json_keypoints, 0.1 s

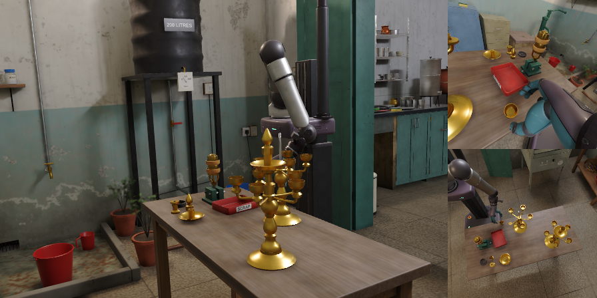R 292 337 83, 26 31 -91, 77 -64 0, 63, tips 15 8 124, 24 86 126, 6 86 125, -10 41 66, -21 39 59. Base. Camera 990 1696 462, -34 -93 -15, -94 35 -5
{"arm": {"points": [261.0, 299.8, 192.8, 260.6, 364.2, 83.2, 324.4, 310.5, 83.2], "thumb": [15.0, 7.9, 124.4], "index": [23.7, 86.3, 125.7], "middle": [6.4, 86.3, 125.0], "ring": [-9.9, 40.5, 66.1], "little": [-21.0, 38.9, 59.2]}, "base": [0.0, 0.0, 0.000]}

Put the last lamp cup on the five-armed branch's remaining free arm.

{"arm": {"points": [262.1, 300.2, 190.0, 261.6, 364.6, 80.5, 325.5, 310.8, 80.4], "thumb": [15.0, 7.7, 124.4], "index": [23.7, 86.5, 125.7], "middle": [6.3, 85.8, 125.1], "ring": [-9.9, 40.6, 66.0], "little": [-20.7, 38.9, 59.2]}}
